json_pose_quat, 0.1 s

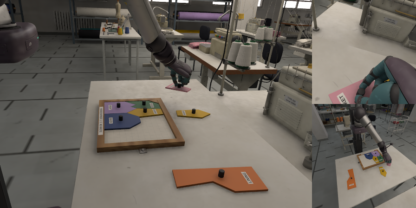R 682 105 103, 9 35 -93, 97 -24 0, 2, tips 15 35 124, 16 60 125, 6 44 69, -10 40 61, -20 38 55. Base. Camera 310 -785 427, 27 87 -40, 96 -27 4
{"arm": {"position": [0.682, 0.105, 0.103], "rotation": [0.113, -0.773, -0.608, -0.144], "gripper": 0.002, "thumb": [0.015, 0.035, 0.124], "index": [0.016, 0.060, 0.125], "middle": [0.006, 0.044, 0.069], "ring": [-0.010, 0.040, 0.061], "little": [-0.020, 0.038, 0.055]}, "base": [0.000, 0.000, 0.000]}

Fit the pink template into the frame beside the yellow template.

{"arm": {"position": [0.667, 0.092, 0.103], "rotation": [0.096, -0.837, -0.516, -0.155], "gripper": 0.000, "thumb": [0.016, 0.047, 0.121], "index": [0.018, 0.049, 0.122], "little": [-0.019, 0.038, 0.055]}}
